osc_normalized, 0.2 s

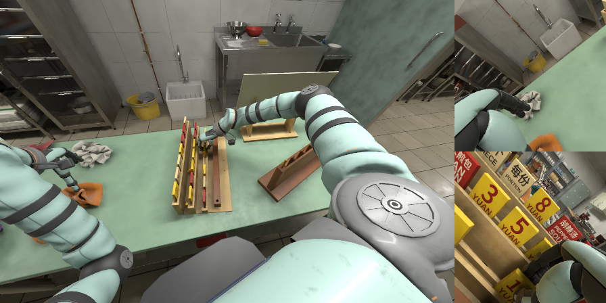R 553 -187 66, 7 14 -99, 41 90 16, 7, tips 13 29 104, 20 49 105, 5 49 105. L 484 199 238, 0 0 -100, -100 0 0, 81, tips 13 10 103, 18 -89 104, 3 -90 105. Base. Head -29 46. Camera 109 -40 605, 55 -33 -77, -48 -88 4

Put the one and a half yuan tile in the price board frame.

[0.000, 0.000, 0.000, 0.000, 0.000, 0.000, 0.96, 0.000, -0.003, 0.001, 0.000, -0.018, 0.001, 0.000, 0.000, 0.001, 0.000, 0.000, 0.000, 0.000, 0.000, 0.000, -1.00, 0.000, 0.000, 0.000, 0.000, 0.000, 0.000, 0.000, 0.000, 0.000, 0.000, 0.000, 0.000, 0.000, 0.000]
